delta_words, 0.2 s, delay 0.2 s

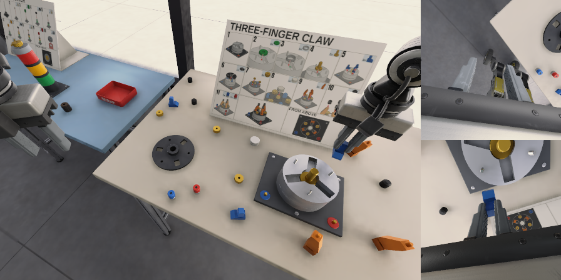R 313 359 269, 1 100 0, -87 1 49, 13. L -313 297 219, 0 100 0, 98 0 22, 47. Base. Head 0 52. Camera 490, 0 78 62, 100 0 0

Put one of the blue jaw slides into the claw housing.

R left 50 down 10 near 10 ccw 5 tipleft 1 close 13 L right 0 B500500500
